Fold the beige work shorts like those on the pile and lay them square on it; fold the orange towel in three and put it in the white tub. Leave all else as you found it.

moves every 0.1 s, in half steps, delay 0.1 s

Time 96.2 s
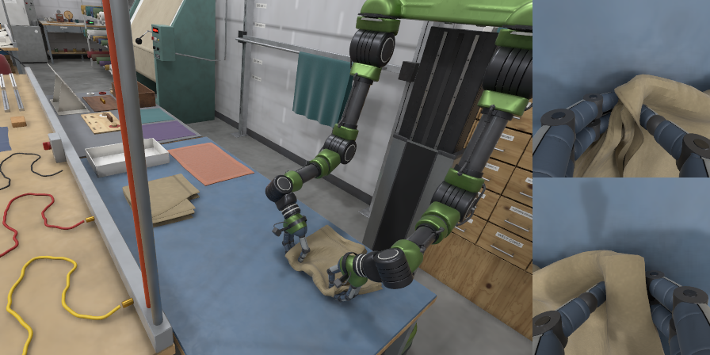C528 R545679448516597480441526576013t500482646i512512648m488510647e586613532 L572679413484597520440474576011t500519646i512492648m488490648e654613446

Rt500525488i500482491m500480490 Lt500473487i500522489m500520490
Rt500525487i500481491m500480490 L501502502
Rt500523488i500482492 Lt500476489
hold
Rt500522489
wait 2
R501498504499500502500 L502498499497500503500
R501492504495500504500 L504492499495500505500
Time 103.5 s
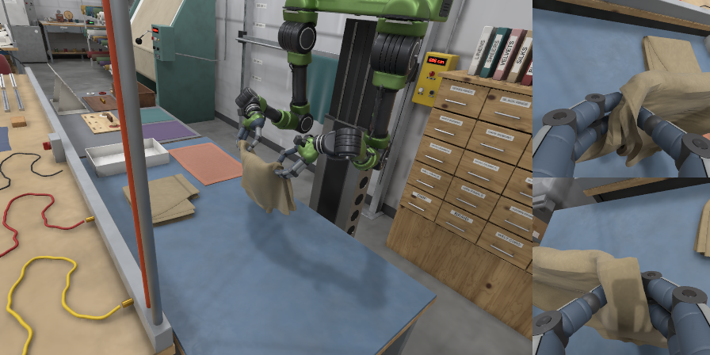C528 R491612513481569431423533554006t500486644i512509645m488508646e553612609 L521612475428569496465469588006t500516645i512494647m488492646e616613524

B514431500
B514433500
B514435500
B514437500
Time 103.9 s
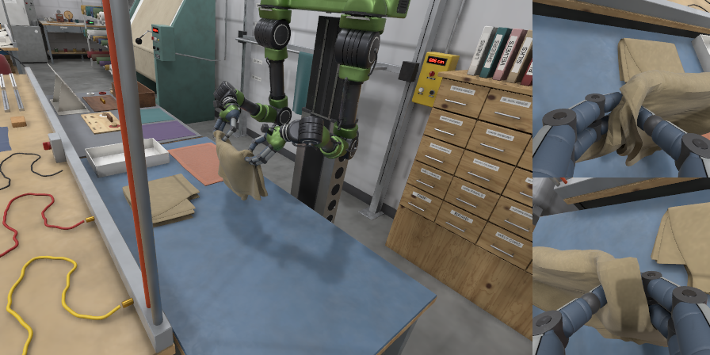C528 R467612533481569431423533554006t500486644i512509645m488508646e529612629 L496612495428570496465469588006t500516645i512494647m488492646e592613543

B513440500
B512444500
B511448500
B510452500
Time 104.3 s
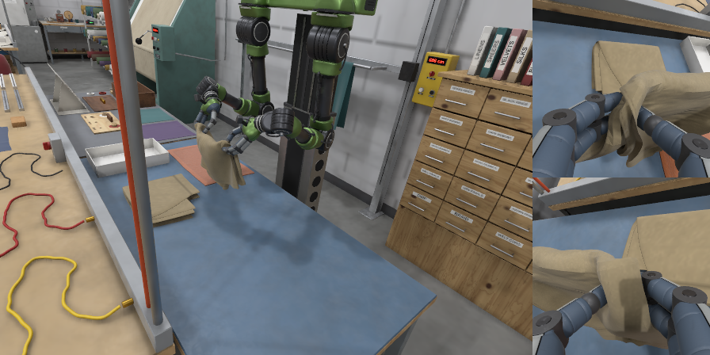C528 R446612550481569431423533554006t500486644i512509645m488508646e508612646 L476612511428570496465469588006t500516645i512494647m488492646e571613560

B509457500
B508463500
B507469500
B505475500
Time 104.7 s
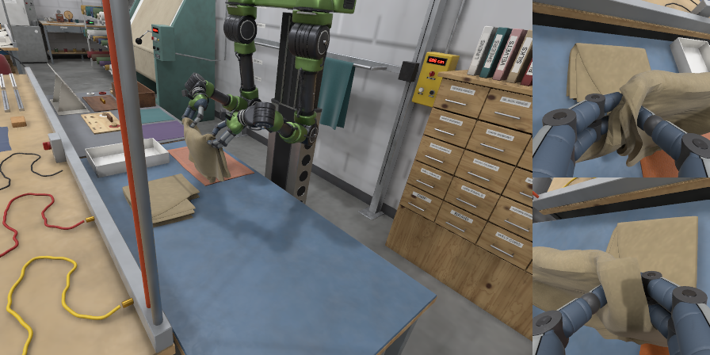C528 R432612561481569430423533554006t500486644i512509645m488508646e492612658 L461612523428570496465469588006t500516645i512494647m488492646e555613573

B504481500
B503487500
B501493500
hold
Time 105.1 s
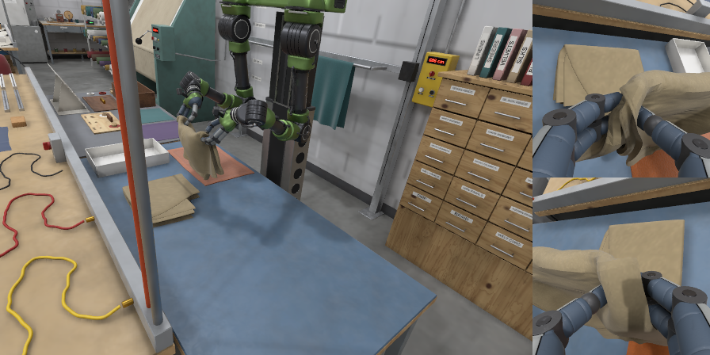C528 R426612566481569430423533554006t500486644i512509645m488508646e485612664 L455612528428570496465469588006t500516645i512494647m488492646e548613579

hold
hold
hold
hold
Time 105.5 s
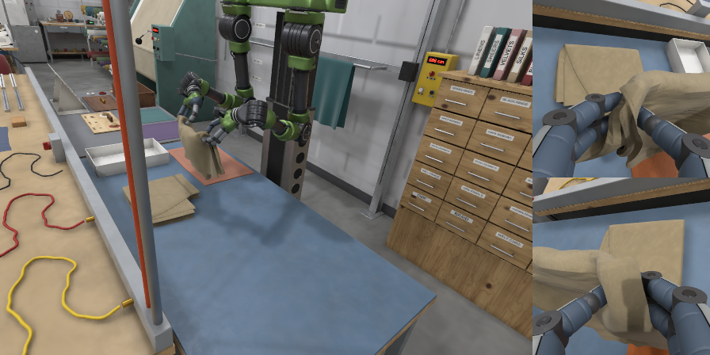C528 R426612566481570431423533554006t500486644i512509645m488508646e485612664 L456612528428569496465469588006t500516645i512494647m488492646e548613579

hold
R501498502 L501498502
R502498501
hold
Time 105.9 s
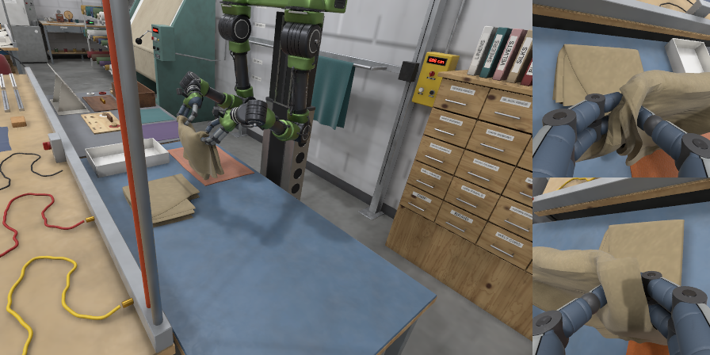C528 R426612566481569431423533554006t500486644i512509645m488508646e485612664 L455612528428570496465469588006t500516645i512494647m488492646e548613579

hold
hold
hold
hold
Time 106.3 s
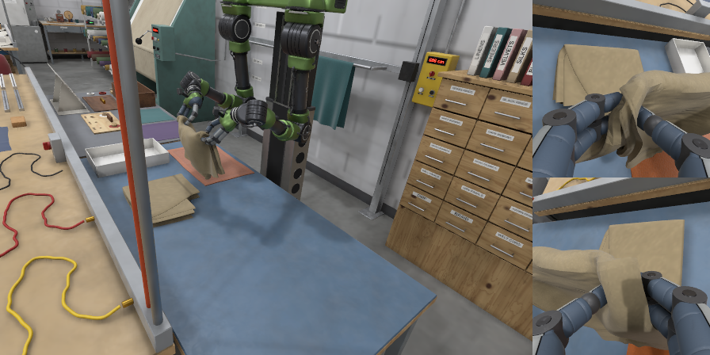C528 R426612566481570431423533554006t500486644i512509645m488508646e485612664 L456612528428570496465469588006t500516645i512494647m488492646e548613579

hold
hold
hold
R489500491 L489500491
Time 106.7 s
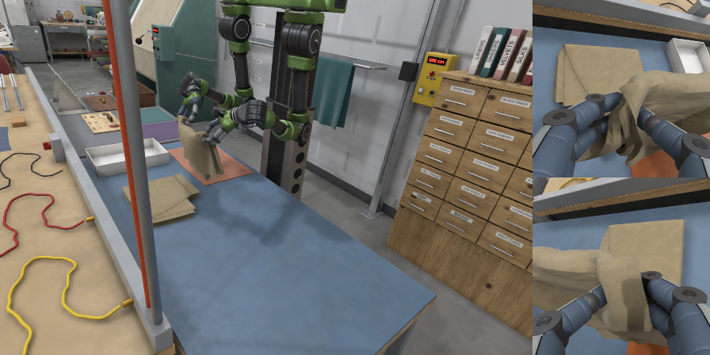C528 R426612566481570431423533554006t500486644i512509645m488508646e485612664 L455612528428570496465469588006t500516645i512494647m488492646e548613579

R476502482 L476502482
R465504472 L467504472
R463506471 L464506468
R465508470 L465508470
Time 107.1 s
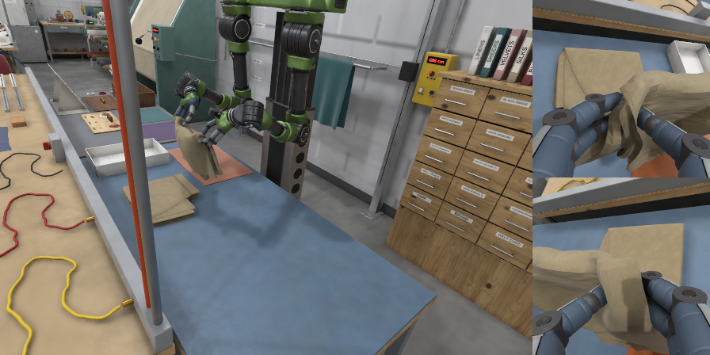C528 R422613563481570431423533554006t500486644i512509645m488508646e482613662 L452613525428570496465469588006t500516645i512494647m488492646e546614576

R467510472502502499500 L467510472499500498500
R470512475 L470512475
R473516476 L473516476
R473518478 L473518478499498498500
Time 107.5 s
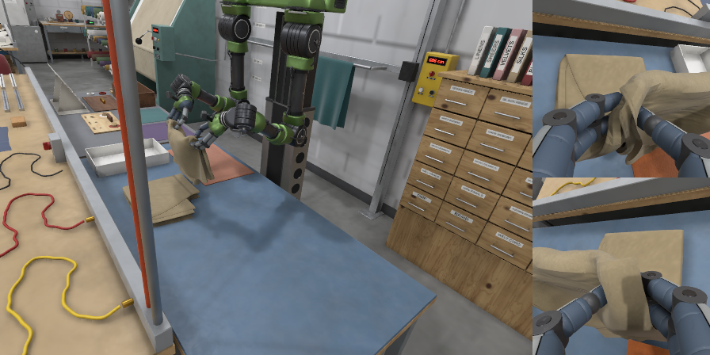C528 R417615558481570431423533555006t500486644i512509645m488508646e476614657 L446615520429570496464469588006t500516645i512494647m488492646e542615570

R476520480502500499500 L476520480
R477524484 L478522481501498498500
R479528485503502497500 L481528484501498496500
R482536488505502496500 L484536488501500496500
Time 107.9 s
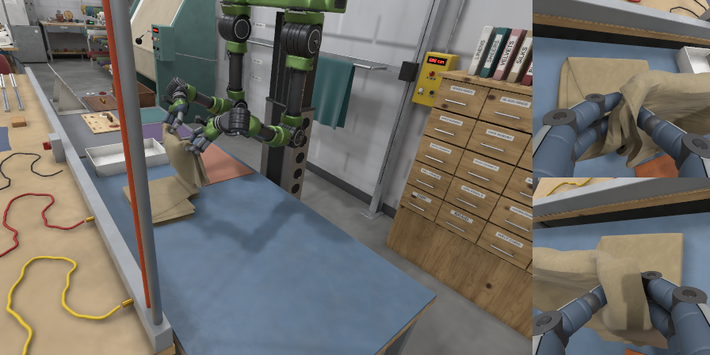C528 R413619554481571432424533556006t500486644i512509645m488508646e472615654 L442619517430571495463469588006t500516645i512494647m488492646e539615566

R485544490505502496500 L485544490500500494500
R487550489507502496500 L487552489502498493500
R487554489507502496500 L487556489504498491500
R487556489509502495500 L486556487504498491500
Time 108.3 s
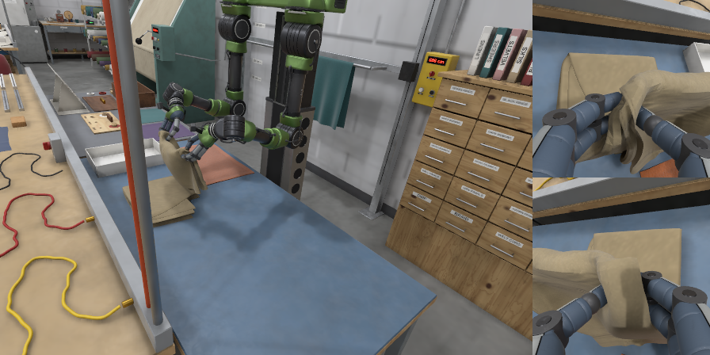C528 R410626552482574435425533558006t500486644i512509645m488508646e470615652 L439626515432574496462470587006t500516645i512494647m488492646e538615565

R484554488509502495500 L484554486504498491500
R481552484509502493500 L481550484504498491500
R479548483509502493500 L479548483503496489500
R474546480510502493500 L476546480505496488500
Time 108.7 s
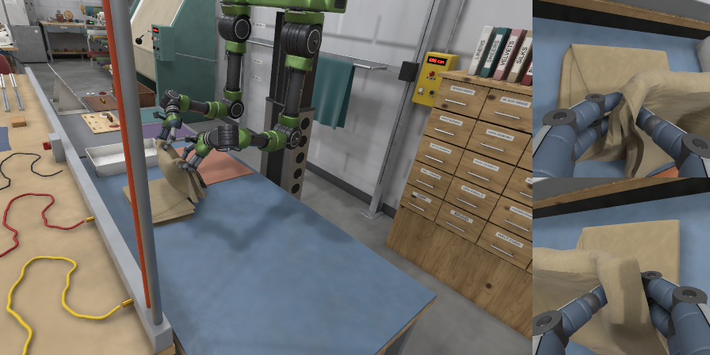C528 R407635550484577439427532560006t500486644i512509645m488508646e468615650 L436635512437577497459470586006t500516645i512494647m488492646e536615562

R471544479512502492500 L471544477504498486500
R468544476514502490500 L470542475506498486500
R468542474514502490500 L468542474506498484500
R466542474514502490500 L468542474508498483500
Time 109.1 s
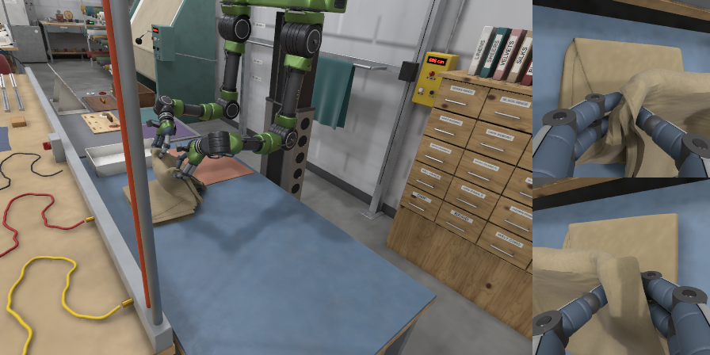C528 R402643546487582444429532563006t500486644i512509645m488508646e462614646 L431643508443582499456470585006t500516645i512494647m488492646e531614557

R466542474514502490500 L466542474508498483500
R466542474514502490500 L466542474508498483500
R466542474515502487500 L465542472508498483500
R465542472517502487500 L465542470507498481500
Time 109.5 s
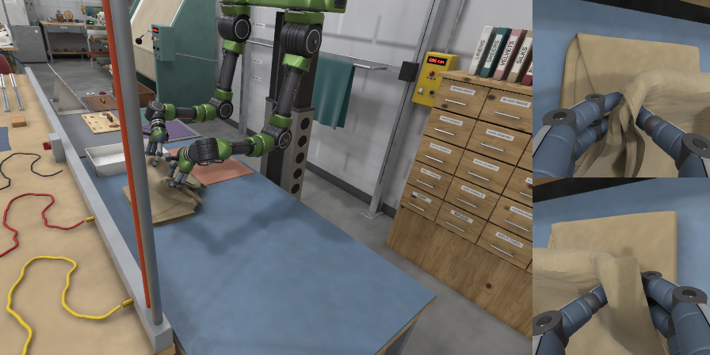C528 R397651541491587451432531566006t500486644i512509645m488508646e455613639 L426650504451587502452471583006t500516645i512494647m488492646e524613550

R463544471517502487500 L465544470509498481500
R463542471517502487500 L463544471509498479500
R463542473517502487500 L465542470509498481500
R468536476515502487500 L468536474507498481500
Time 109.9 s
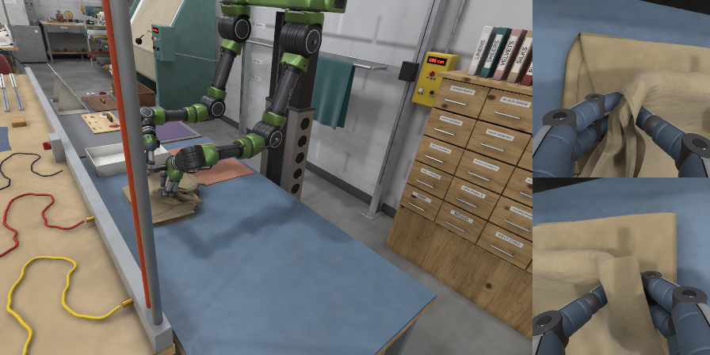C528 R391658536498591460435529570006t500486644i512509645m488508646e446610631 L420658499460592506448472581006t500516645i512494647m488492646e515609542

R471532479515500487500 L473530476508498483500
R476526482514500490500 L476524480506498486500
R479522483512500490500 L479522483507498488500
R481520484510500491500 L481520484505500488500
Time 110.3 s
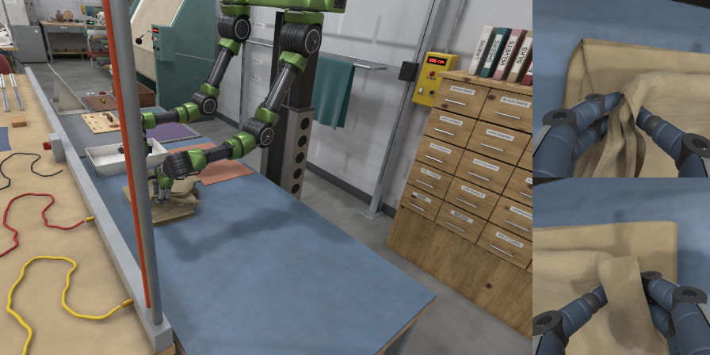C528 R386664533504594467437528573006t500486644i512509645m488508646e437605623 L415664495469594510445473579006t500516645i512494647m488492646e506604535

R482518486508500492500 L484518486506500490500
R484516488509500493500 L484514488506500490500
R485514490509500493500 L485514490506498490500
R487510491507500494500 L487510491504498491500
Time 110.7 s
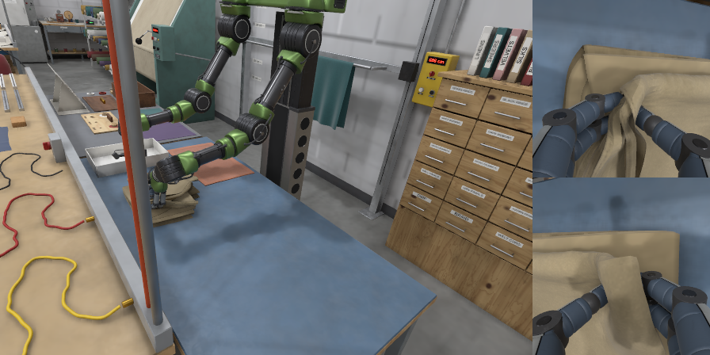C528 R383667530508596472438527574006t500486644i512509645m488508646e431600617 L412667493475596514443474578006t500516645i512494647m488492646e499599529

R489508491507500494500 L490510493504500493500
R494506493505500495500 L492506494505500495500
R496504495 L493502496503500495500
R499502496503500497500
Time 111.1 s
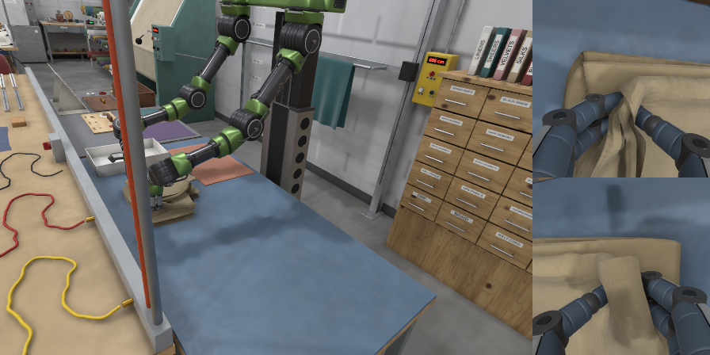C528 R382669529512596476439526575006t500486644i512509645m488508646e426595612 L410669492479596516442474577006t500516645i512494647m488492646e494593525

R500500500
L501500502
hold
hold
R500498500 L500500500
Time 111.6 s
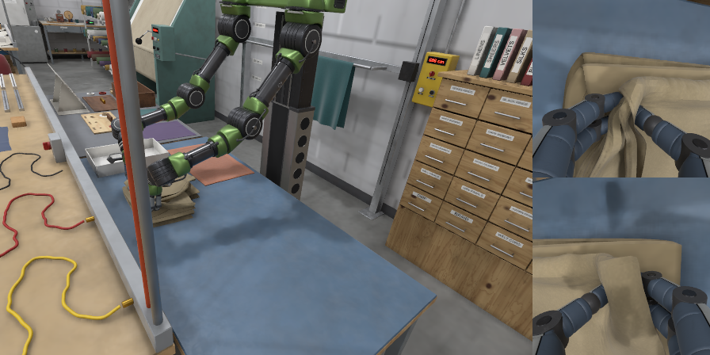C528 R381669528513596477440526575006t500486644i512509645m488508646e425593610 L410669491480597517442475577005t500516645i512494647m488492646e492592524

R499498496 L499500498
R496498495 L497498497
L496498495
R497500497 L496498495
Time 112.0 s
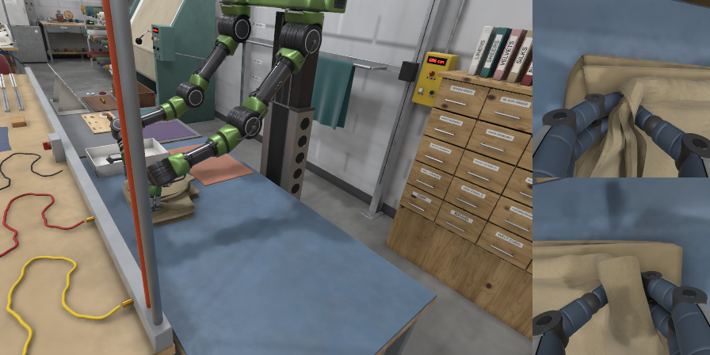C528 R381669527513596477440526575006t500486644i512509645m488508646e424593610 L409669491480597517442475577005t500516645i512494647m488492646e492591523

R497498497 L498500494
R499498496
hold
hold
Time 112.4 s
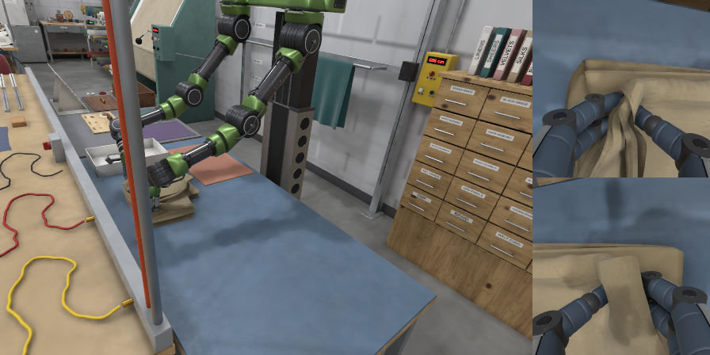C528 R380669527513596477440526575006t500486644i512509645m488508646e423592609 L409669490480597517442475577005t500516645i512494647m488492646e491590522

L501498502
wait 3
R501496504501500504500t500518492i500488495m500486493 L502496501498500499500t500481491i500515492m500513493
R499496504504500505500t500502498i500504499m500502498 L504496499495500495500t500496497i500497497m500497498
R499494504506502507500t500485501i500519501m500520500 L506494498492498494500t500513501i500482500m500480501
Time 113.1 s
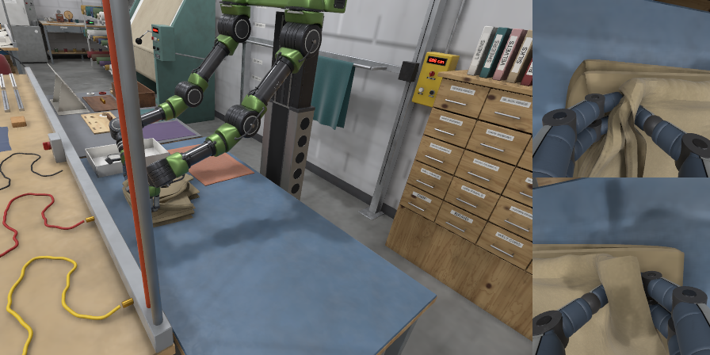C528 R380669527512597477440526575006t500486644i512509645m488508646e423592609 L409669490480597516442475577006t500516645i512494647m488492646e491589522

R498494507508502506500t500480501i500522501m500521500 L505494496492498494500t500518501i500475500m500476501
R496492509508502506500t500479501i500522500m500524500 L507492496492500494500t500520501i500474500m500476500
R496494509508500506500t500489500i500512500m500513500 L507494496492500494500t500511501i500485500m500488500
R496494509508500506500t500497500i500504500m500506500 L509494495492500494500t500504500i500495500m500496500
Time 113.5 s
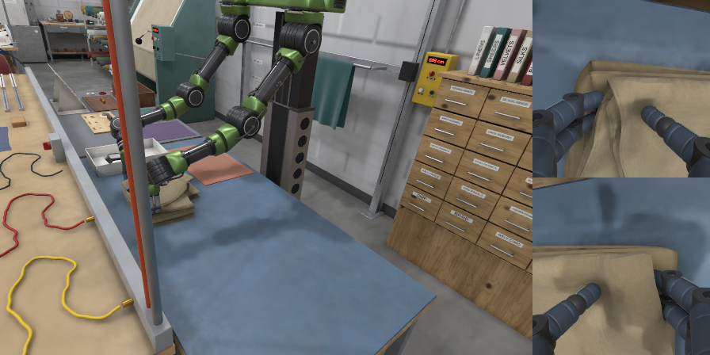C528 R380669527509598481439521577043t500469645i512529647m488527646e424593609 L409668489483598512441480578042t500531645i512472647m488471647e491591523

R497494511508500506500 L509494495t500499500
R495494512 L510492493495500495500t500497500i500502500m500502500
R493492512505500505500i500499500 L510492491495500495500t500499500i500501500m500501500
R494494514 L510494491495500495500
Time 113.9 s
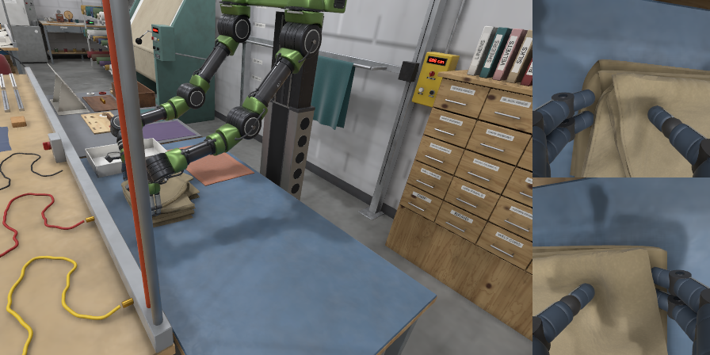C528 R378668529506599485439516577052t500465645i512534647m488533646e425593609 L411668488486599509440484578050t500534645i512467647m488467647e492592524

R492494515505500503500 L510494491
R492494515503500503500 L513494488495500497500
R488492518503500503500 L515494486
R487494520 L518494483
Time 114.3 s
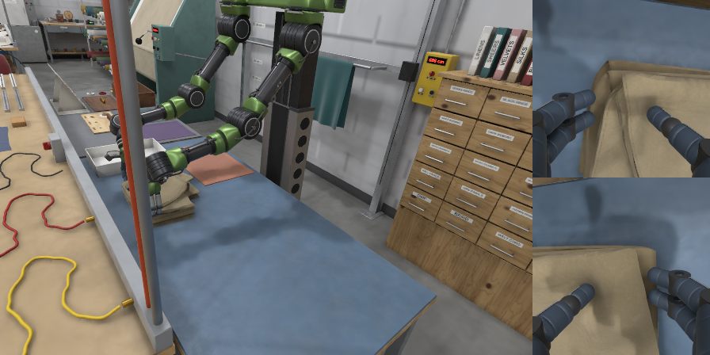C528 R377667531504599487438513578051t500465645i512533647m488533646e425594610 L412667486488599506440488579050t500534645i512467647m488467647e492592524

R484494523502500501500 L520494482498500499500
R482494526502500501500 L521494480
R483494528 L523494477498498499500
R481494528502500501500 L522494475
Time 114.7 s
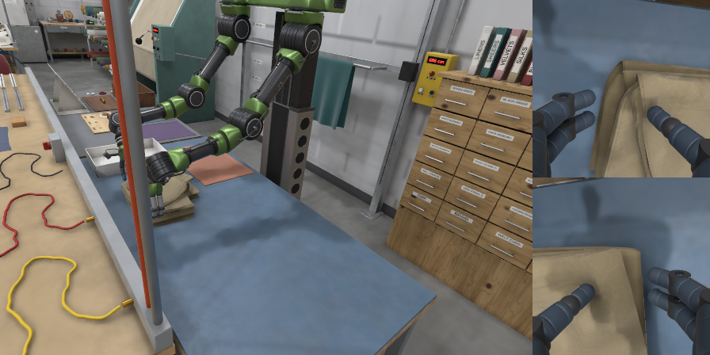C528 R374667534503599488438511578051t500465645i512533647m488533646e425594611 L415667482489599505440489579050t500534645i512467647m488467647e493592523

R481494528 L522494475498500499500
R482494526t500501500 L521492478
R486494525501500502500 L519492480
R487494520 L517492485499500498500
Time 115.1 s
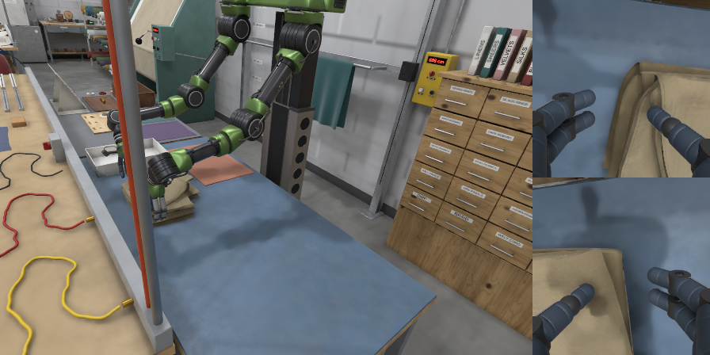C528 R371666538502599489438510578051t500465645i512533647m488533646e424594613 L418666478490599504439491579050t500534645i512467647m488467647e495592522

R490492517 L513490488
R494488514 L510488493
R499486511 L509484495499500502500
R501482510497500503500 L508480500497500505500
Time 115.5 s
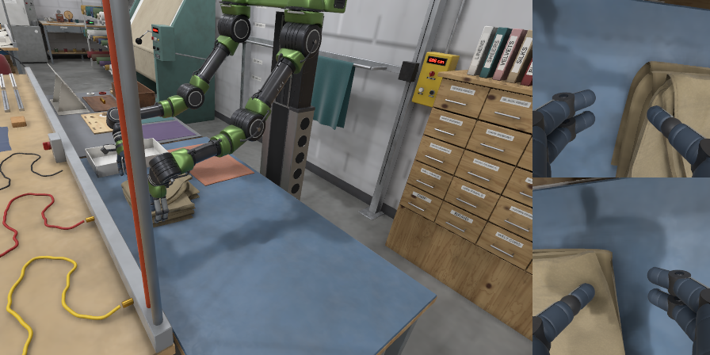C528 R369665541502599489438510578051t500465645i512533647m488533646e424595614 L420665476491599504439491579050t500534645i512467647m488467647e495592521

R503476510495500504500 L509476502498500507500
R505470511493500504500 L512472505498500507500
R508466512491500505500 L514466506496500509500
R510462514490500507500 L515462508497500511500
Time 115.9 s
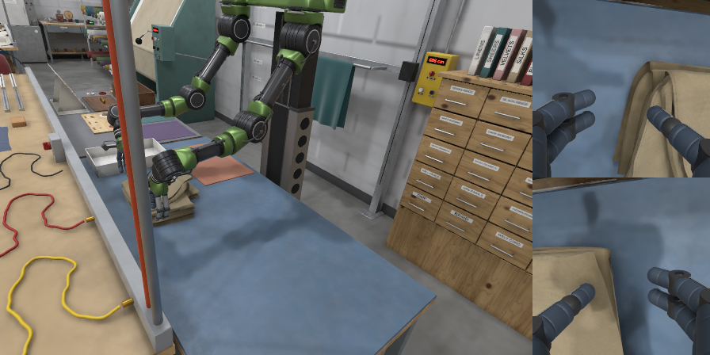C528 R369662542500599487438510578051t500466645i512533647m488533646e425597617 L421661475488599503439490579050t500534645i512467647m488467647e498594523

R510458514488500508500 L515460508496502514500
R513456515486498508500 L517456510496502516500
R514454515485498506500 L517452510497502518500
R514450515483498507500 L517450510497502518500
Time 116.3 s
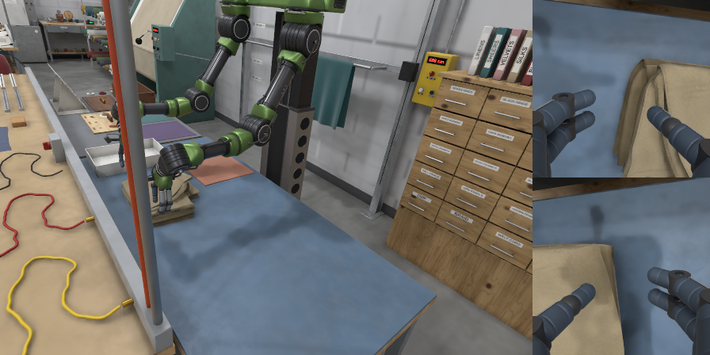C528 R370655544496598481438513577051t500466645i512533647m488533646e430601621 L423655476481598500441488580050t500534645i512467647m488467647e503599526

R514450513483498507500 L516452512497502518500
R511464509 L511464509
R506480507
R503492503
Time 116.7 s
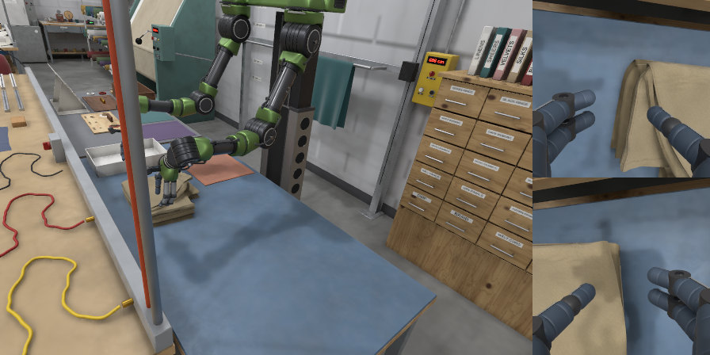C528 R372648546493596472436517575051t500466645i512533647m488533646e434605626 L426648478472596499443484580050t500534645i512467647m488467647e508603530

hold
hold
hold
hold
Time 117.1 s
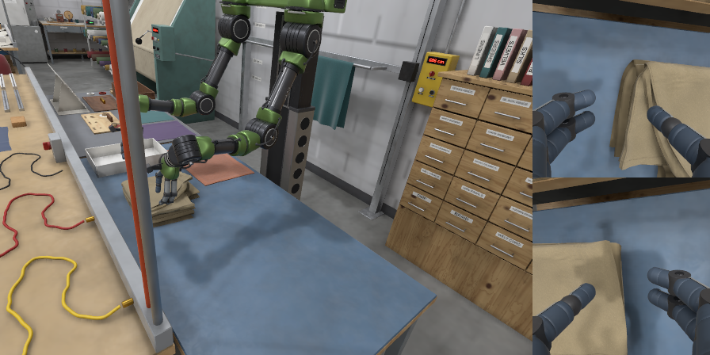C528 R372647546493596471436518575051t500466645i512533647m488533646e434605626 L426647478471596499443484580050t500534645i512467647m488467647e508603530

hold
L502496501
hold
hold
L502498501
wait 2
B496498496
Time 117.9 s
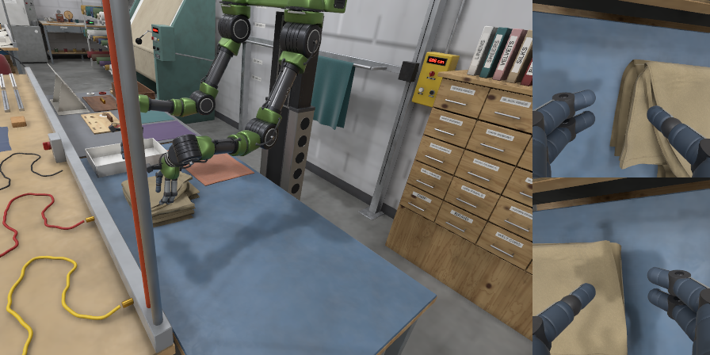C528 R372647546493596471436518575051t500466645i512533647m488533646e434605626 L426647478471596499443484580050t500534645i512467647m488467647e508603530

B485493486
B471487473
B460482463
B455480458
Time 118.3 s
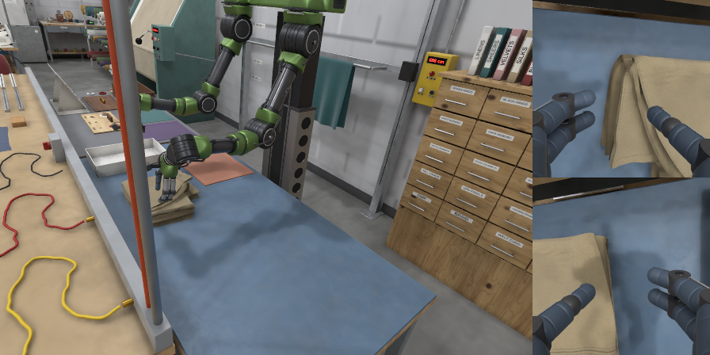C528 R372648556492596473439517578051t500466645i512533647m488533646e438605636 L423648486471596501446483583050t500534645i512467647m488467647e508603537

R505494511 B456480459
B464484466
B477490478
hold
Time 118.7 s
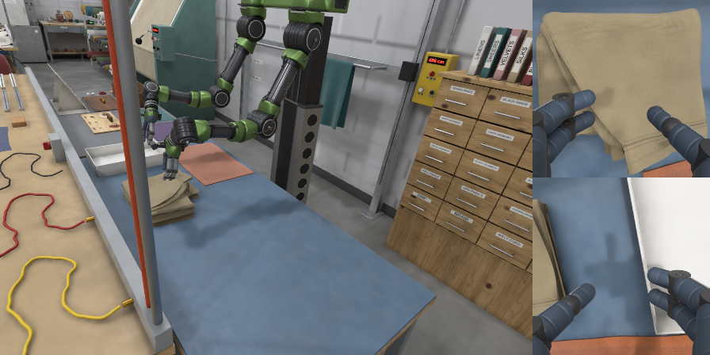C528 R376646596488595472449518584051t500466645i512533647m488533646e450605663 L418645521471596503457484589050t500534645i512467647m488467647e508603557

hold
hold
hold
hold
